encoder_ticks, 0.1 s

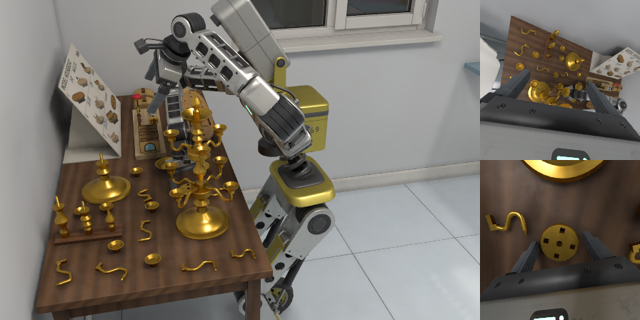R joints 88 41 -113 123 -98 58 -27, 310 -86 796, -9 24 -97, 94 33 0, 85. L joints 149 50 -101 91 -55 88 49, 418 193 1281, 44 -36 -82, -7 -93 36, 110. Torso joints 360. Base. Camera 484 1371 1743, -21 -84 -50, -97 25 -1
3045,2515,766,3452,931,2704,1737,85,3741,2617,896,3083,1424,3048,2602,110,360,0,0,2048

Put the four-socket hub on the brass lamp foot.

3045,2515,766,3452,931,2704,1737,45,3741,2618,896,3083,1424,3048,2602,110,360,0,0,2048
